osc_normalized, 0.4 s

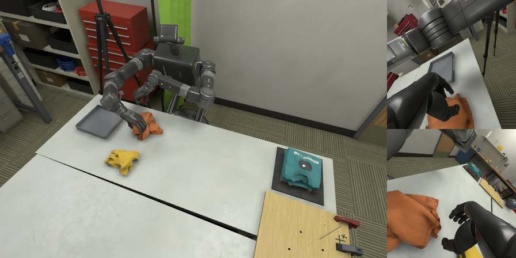R 635 -26 104, 0 0 -100, -20 98 0, 49, tips 15 15 124, 21 79 125, 4 79 125, -13 80 122, -27 82 109. L 443 -95 111, 0 1 -100, -32 95 1, 16, tips 15 -25 124, 15 -68 126, 6 -44 74, -10 -40 66, -21 -39 60. Base. Camera 1361 532 1026, -65 -20 -73, -32 95 2

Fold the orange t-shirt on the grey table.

[0.007, 0.014, -0.160, 0.000, 0.000, 0.000, -0.03, 0.000, 0.000, 0.000, 0.000, 0.000, 0.000, 0.000, 0.000, 0.000, 0.000, 0.000, 0.000, 0.000, 0.000, 0.000, -0.006, -0.002, -0.189, 0.000, 0.000, 0.000, 0.67, 0.000, 0.000, 0.000, 0.000, 0.000, 0.000, 0.000, 0.000, 0.000, 0.000, 0.000, 0.000, 0.000, 0.000, 0.000, 0.000, 0.000, 0.000]
